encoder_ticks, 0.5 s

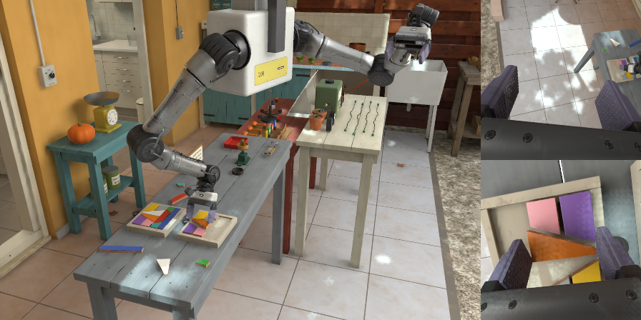R joints -30 39 -66 102 -29 -85 -22, -43 -277 922, 14 -48 -87, -96 -29 0, 78. L joints 62 31 -31 103 -80 88 -27, 517 105 1542, 1 -82 -57, -100 0 -1, 94. Torso joints 689. Base. Camera 946 -1262 1801, -57 71 -42, 78 62 -1
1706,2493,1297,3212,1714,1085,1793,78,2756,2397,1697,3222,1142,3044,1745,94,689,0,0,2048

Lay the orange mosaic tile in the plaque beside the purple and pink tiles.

1713,2481,1298,3174,1713,1112,1802,68,2756,2397,1697,3222,1142,3044,1745,94,689,0,0,2048
